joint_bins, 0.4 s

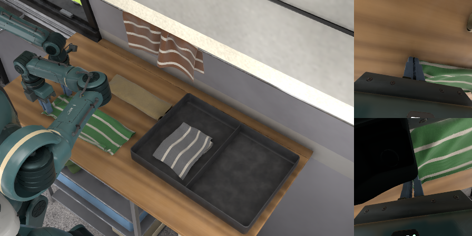R joints 82 -13 -103 81 84 -87 96, 339 127 14, 3 -14 -99, -1 -99 14, 6. L joints 97 34 -119 101 96 -61 -117, 439 131 14, -4 -9 -100, 0 -100 9, 3. Torso joints 381. Base. Camera -254 -878 1290, 50 38 -78, 60 -80 0

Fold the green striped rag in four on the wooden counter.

128 128 129 128 129 128 127 8 129 128 129 129 128 127 128 14 128 128 128 128
